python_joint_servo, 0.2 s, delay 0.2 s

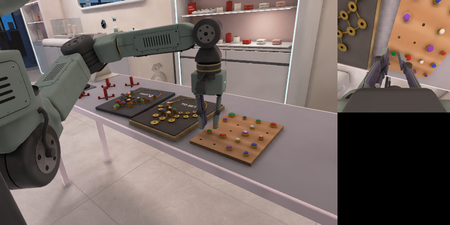R joints -22 106 79 108 71 95 96, 605 -257 49, 1 0 -100, -7 -100 0, 25. Torso joints 578. Base. Camera 23 -373 346, 85 35 -40, 35 -93 -9
arm.servo_j([-0.391, 1.855, 1.384, 1.885, 1.247, 1.655, 1.678])
arm.gripper.move(0.025)
torso.move(0.578)
base.move(0.000, 0.000, 0.000)

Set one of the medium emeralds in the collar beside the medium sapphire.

arm.servo_j([-0.395, 1.842, 1.398, 1.894, 1.262, 1.643, 1.679])
